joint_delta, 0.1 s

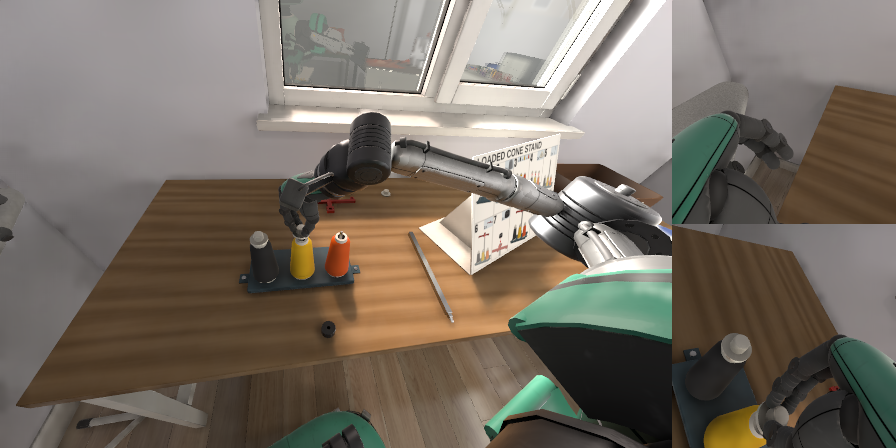R joints 76 66 -60 134 62 -74 45, 455 -143 165, 1 1 -100, 93 37 1, 10, tips 16 32 124, 24 55 124, 6 59 126, -10 42 56, -22 42 51. L joints 101 79 -75 127 68 -68 86, 522 224 257, 21 -43 -88, -91 -41 -1, 58, tips 15 -10 125, 24 -83 126, 6 -83 126, -10 -40 66, -22 -40 59. Torso joints 186. Base. Head -28 34. Camera 164 -41 474, 61 -38 -69, -45 -89 9

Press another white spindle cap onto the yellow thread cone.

R493501496500491506502490t500509497i500498499m500493497r500499500l500500500 L500500500500500500500501t500501500i500500500m500500500r500500500l500500500 B500500500
